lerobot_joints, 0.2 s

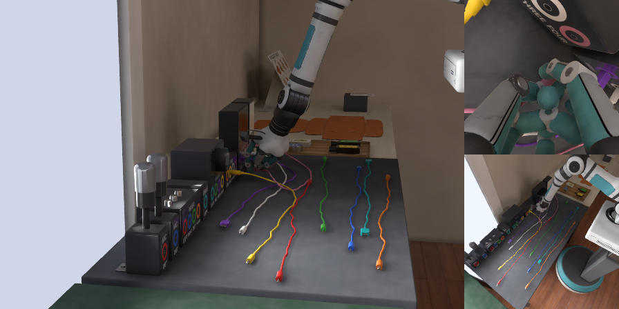R joints -5 62 98 72 -19 34, 677 -27 28, 44 -28 -85, -28 -94 16, 15, tips 0 13 126, 12 -8 147, 7 14 146, 14 -10 104, 22 8 81. Torso joints 813. Base. Camera 359 1984 519, 19 -96 -21, -98 -19 0
{"j1.pos": -4.8, "j2.pos": 62.3, "j3.pos": 97.7, "j4.pos": 71.5, "j5.pos": -19.5, "j6.pos": 34.1, "grip.pos": 9, "thumb_x.pos": 0.0, "thumb_y.pos": 13.0, "thumb_z.pos": 125.9, "index_x.pos": 12.1, "index_y.pos": -7.7, "index_z.pos": 146.9, "middle_x.pos": 7.4, "middle_y.pos": 13.8, "middle_z.pos": 146.3, "ring_x.pos": 14.2, "ring_y.pos": -10.4, "ring_z.pos": 104.1, "little_x.pos": 22.2, "little_y.pos": 8.2, "little_z.pos": 80.8, "t1.pos": 812.7, "forward.pos": 0.0, "left.pos": 0.0, "turn_left.pos": 0.0}

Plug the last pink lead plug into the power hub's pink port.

{"j1.pos": -5.3, "j2.pos": 62.9, "j3.pos": 95.0, "j4.pos": 91.8, "j5.pos": -20.4, "j6.pos": 21.6, "grip.pos": 15, "thumb_x.pos": 0.0, "thumb_y.pos": 27.4, "thumb_z.pos": 102.6, "index_x.pos": 5.5, "index_y.pos": 9.3, "index_z.pos": 140.3, "middle_x.pos": 10.6, "middle_y.pos": -5.1, "middle_z.pos": 137.9, "ring_x.pos": 12.1, "ring_y.pos": -17.2, "ring_z.pos": 93.6, "little_x.pos": 19.4, "little_y.pos": 5.8, "little_z.pos": 93.1, "t1.pos": 812.7, "forward.pos": 0.0, "left.pos": 0.0, "turn_left.pos": 0.0}
